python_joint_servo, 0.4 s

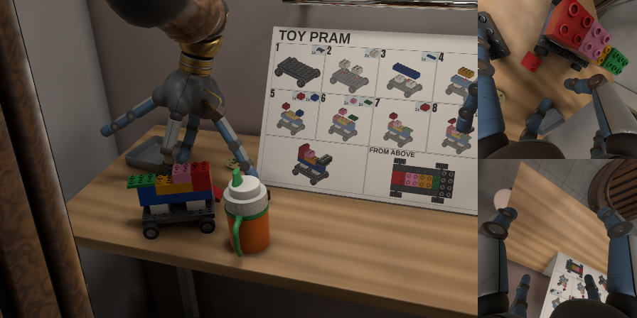R joints 70 38 -90 97 38 -95 -66, 603 -336 220, 0 0 -100, 0 100 0, 195, tips 0 -110 179, 109 0 179, 0 109 179, -109 0 179. L joints -59 40 107 79 -59 -77 -10, 504 284 70, -27 18 -95, -90 -40 18, 45, tips 0 32 179, 146 0 157, 0 -33 179, -146 0 158. Torso joints 628. Base. Camera -314 -594 716, 66 58 -48, 62 -78 -10
right.servo_j([1.223, 0.655, -1.577, 1.691, 0.658, -1.661, -1.144])
right.gripper.move(0.195)
right.move_thumb(0.000, -0.110, 0.179)
right.move_index(0.109, 0.000, 0.179)
right.move_middle(0.000, 0.109, 0.179)
right.move_ring(-0.109, 0.000, 0.179)
left.servo_j([-1.024, 0.696, 1.870, 1.385, -1.021, -1.350, -0.176])
left.gripper.move(0.045)
left.move_thumb(0.000, 0.032, 0.179)
left.move_index(0.146, 0.000, 0.157)
left.move_middle(0.000, -0.033, 0.179)
left.move_ring(-0.146, 0.000, 0.158)
torso.move(0.628)
base.move(0.000, 0.000, 0.000)

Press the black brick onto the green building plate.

left.servo_j([-1.009, 0.680, 1.865, 1.342, -1.014, -1.327, -0.156])
left.move_thumb(0.000, 0.032, 0.178)
left.move_middle(0.000, -0.032, 0.179)
